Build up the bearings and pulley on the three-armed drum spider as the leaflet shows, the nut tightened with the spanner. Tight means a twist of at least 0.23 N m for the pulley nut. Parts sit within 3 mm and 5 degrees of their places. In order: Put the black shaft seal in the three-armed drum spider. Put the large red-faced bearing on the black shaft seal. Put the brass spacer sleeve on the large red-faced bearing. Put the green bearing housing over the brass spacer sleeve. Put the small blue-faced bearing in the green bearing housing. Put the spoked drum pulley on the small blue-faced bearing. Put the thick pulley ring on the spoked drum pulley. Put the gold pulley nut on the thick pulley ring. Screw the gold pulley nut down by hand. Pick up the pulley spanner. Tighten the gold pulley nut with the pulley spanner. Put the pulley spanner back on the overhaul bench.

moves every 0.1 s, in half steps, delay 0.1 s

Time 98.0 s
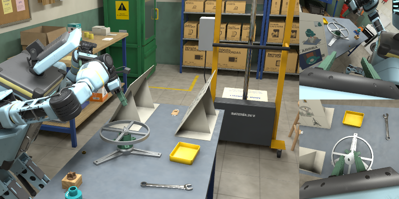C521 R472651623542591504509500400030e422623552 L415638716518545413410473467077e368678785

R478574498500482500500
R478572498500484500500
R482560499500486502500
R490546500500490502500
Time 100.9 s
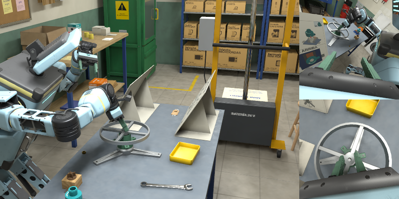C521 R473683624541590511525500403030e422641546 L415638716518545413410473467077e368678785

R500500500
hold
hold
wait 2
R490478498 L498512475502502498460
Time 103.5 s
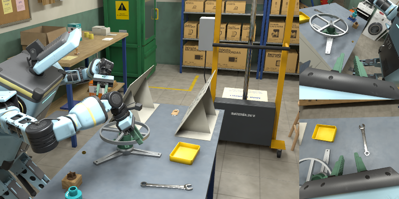C521 R493673573554584499499500400032e406640524 L436664685495556418401488498030e393667783

R541504420499510494500 L526520401513482496500
R529504438499508496500 L506518399515480497500
R519504459 L491516401514476498500
R513506472500502498500 L479516401514474498500
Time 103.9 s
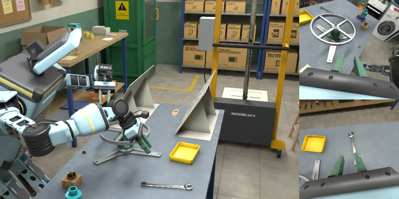C521 R501674556556582495491500400032e404642522 L441669664506565424402492485030e413673767

R509506481500502498500 L470514403513476498500
R506502489 L464512406512476500500
L457512409512474502500
L454518413512474502500
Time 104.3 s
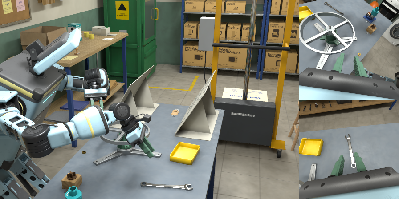C521 R503675551557582494490500401032e404643521 L435672643520572434406495466030e430672746

L454526415514476502500
L457546423512478502500
L462566437510480502500
L473578455510486504500
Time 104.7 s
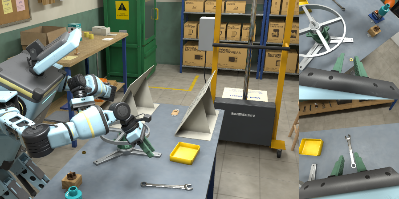C521 R503675551557582494490500401032e404643521 L426678625530578445414498450030e439671717

L482580473508490503500
L490568486504494501500
L495552495
L498536498502500500500
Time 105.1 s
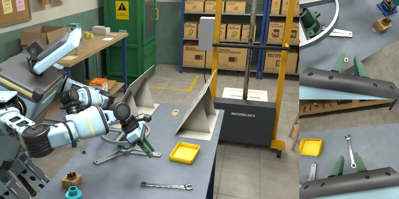C521 R503675551557582494490500401032e404643521 L421695618533582453418500442030e437678707

L500524500
L500512500
hold
hold
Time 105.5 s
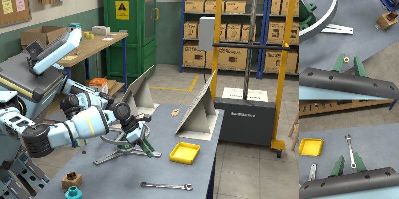C521 R503675551557582494490500401032e404643521 L421700618533582453418500442030e436681708

L502512502
L504522503
L506524503
L504520503
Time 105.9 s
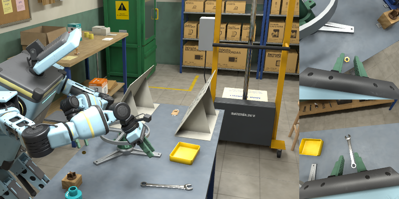C521 R503675551557582494490500401032e404643521 L422703618533582453418500442030e435682709

L502520502
L500520500e497504506
L500518500e499502506
L502516500
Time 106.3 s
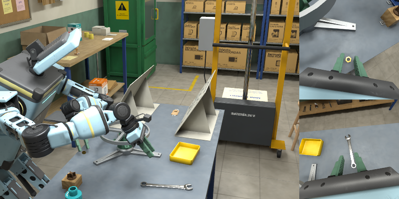C521 R503675551557582494490500401032e404643521 L422708618533582453418500442030e434684711

hold
hold
hold
L500500500500498500470
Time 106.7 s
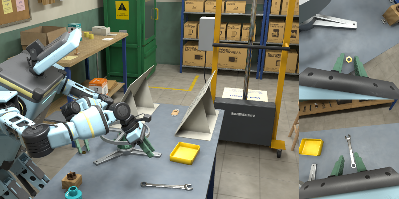C521 R503675551557582494490500401032e404643521 L422710618533582453418500442030e434685712

hold
L498500500500500500500
hold
hold
